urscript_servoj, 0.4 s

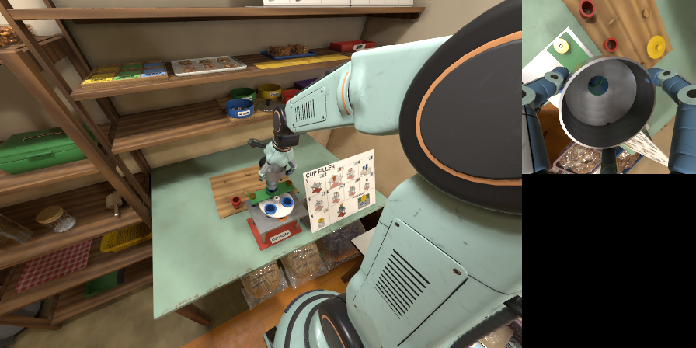R joints 8 1 119 2 35 58, 460 -61 1144, 36 -4 -93, 34 -92 17, 97, tips 0 -60 147, 48 27 147, -48 27 147. Torso joints 320. Base. Head -24 44. Camera 44 176 1576, 65 -30 -70, -41 -91 0
servoj([0.1410, 0.0149, 2.0701, 0.0380, 0.6162, 1.0203])
rq_move(80)
set_thumb([0.000, -0.060, 0.147])
set_index([0.048, 0.027, 0.147])
set_middle([-0.048, 0.027, 0.147])
set_torso([0.320])
set_base([0.000, 0.000, 0.0000])
set_head([-0.4247, 0.7691])

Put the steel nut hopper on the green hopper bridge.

servoj([0.1463, 0.0212, 2.0698, 0.0509, 0.6155, 1.0074])
rq_move(107)
set_thumb([0.000, -0.046, 0.147])
set_index([0.031, 0.018, 0.145])
set_middle([-0.031, 0.016, 0.145])
set_head([-0.4225, 0.7695])
